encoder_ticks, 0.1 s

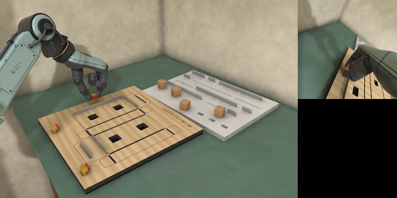R joints -21 9 111 -19 -87 28, 593 144 47, 0 0 -100, 98 -20 0, 4, tips 19 40 149, 21 72 150, 9 54 76, -13 52 67. Torso joints 623. Base. Camera 176 -535 447, 61 63 -48, 70 -72 -5
1809,2150,3307,1834,1054,2366,4,19,40,149,21,72,150,9,54,76,-13,52,67,623,0,0,2048

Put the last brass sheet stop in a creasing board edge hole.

1809,2147,3302,1834,1062,2369,0,21,52,145,23,60,146,9,54,76,-13,52,67,623,0,0,2048
